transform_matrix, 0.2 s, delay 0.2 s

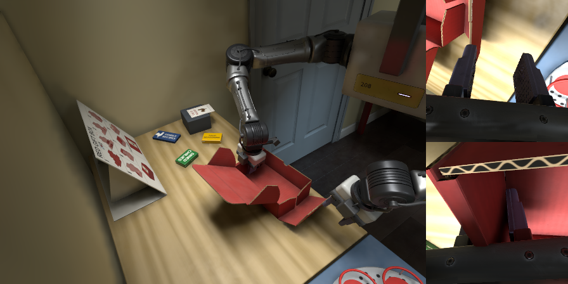R 531 -234 23, -2 -18 -98, 9 98 -18, 23. L 572 112 130, -3 -42 -91, 9 90 -42, 46. Base. Camera 1030 242 694, -47 -63 -62, -75 65 -10
right matrix: -0.996 0.093 -0.018 0.531 0.095 0.979 -0.180 -0.234 0.001 -0.181 -0.983 0.023; gripper: 0.023
left matrix: -0.995 0.090 -0.031 0.572 0.094 0.902 -0.422 0.112 -0.010 -0.423 -0.906 0.130; gripper: 0.046
base: 0.000 0.000 0.000

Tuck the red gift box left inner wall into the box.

right matrix: -0.996 0.092 -0.019 0.527 0.093 0.979 -0.183 -0.236 0.001 -0.184 -0.983 0.015
left matrix: -0.996 0.076 -0.054 0.562 0.094 0.797 -0.597 0.089 -0.002 -0.600 -0.800 0.063
